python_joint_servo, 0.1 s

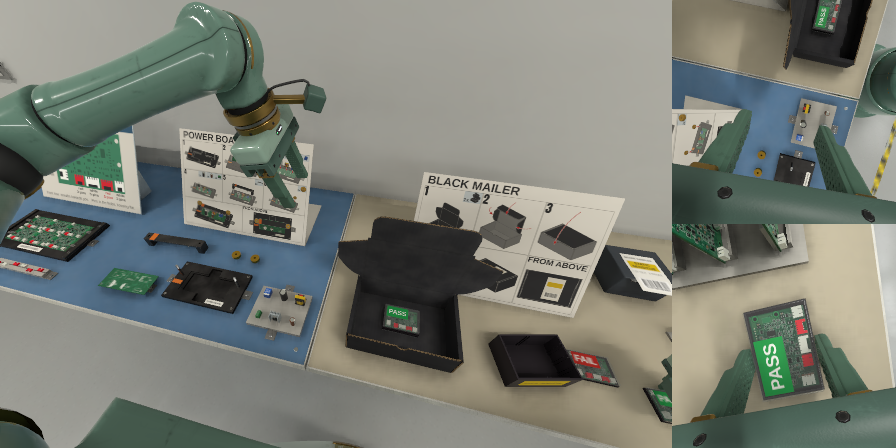R joints 49 71 -83 75 77 -66 125, 364 -611 16, 2 -35 -94, -100 -5 0, 57. L joints 90 48 -71 111 128 -109 7, 448 169 355, 15 -25 -96, -99 1 -15, 60. Torso joints 443. Base. Camera 113 18 632, 68 16 -72, 23 -97 0
right.servo_j([0.853, 1.248, -1.455, 1.318, 1.352, -1.144, 2.183])
right.gripper.move(0.057)
left.servo_j([1.568, 0.834, -1.235, 1.944, 2.235, -1.907, 0.128])
left.gripper.move(0.060)
torso.move(0.443)
base.move(0.000, 0.000, 0.000)

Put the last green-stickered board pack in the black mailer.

right.servo_j([0.883, 1.306, -1.436, 1.412, 1.376, -1.217, 2.207])
right.gripper.move(0.049)
left.servo_j([1.568, 0.836, -1.234, 1.946, 2.235, -1.907, 0.128])
